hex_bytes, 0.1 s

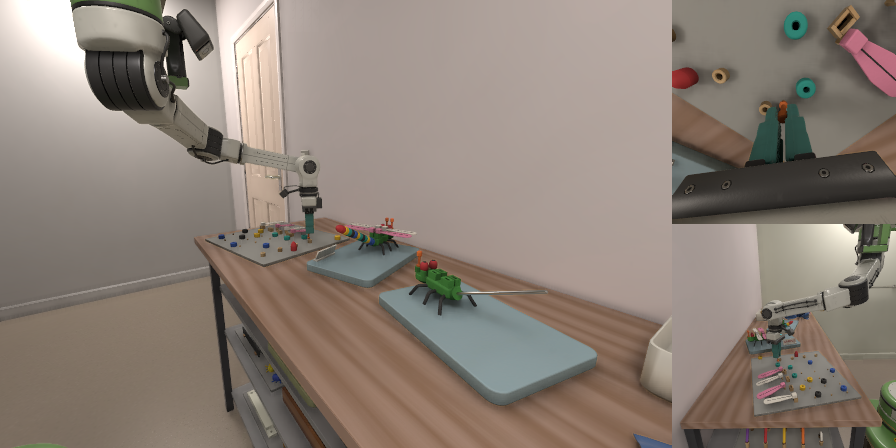R -99 272 1068, 0 100 0, -12 0 99, 10. Base. Camera 325, 0 23 97, 100 1 0

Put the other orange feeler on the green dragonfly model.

8017F6778800800800ECD800800800
